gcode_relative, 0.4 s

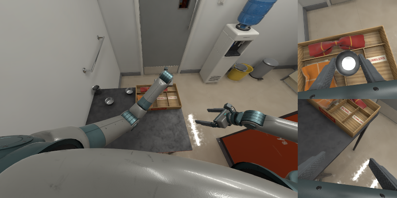R 439 -338 981, 38 39 -84, 71 -71 0, 126. L 674 -30 960, 43 6 -90, 12 -99 -1, 64. Base. Head 7 57. Camera 124 5 1625, 53 7 -84, 12 -99 0

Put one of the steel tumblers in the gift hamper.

T2 G91 G1 X15.4 Y-64.0 Z-1.6 A-0.3 B0.1 C-7.8 S57.1
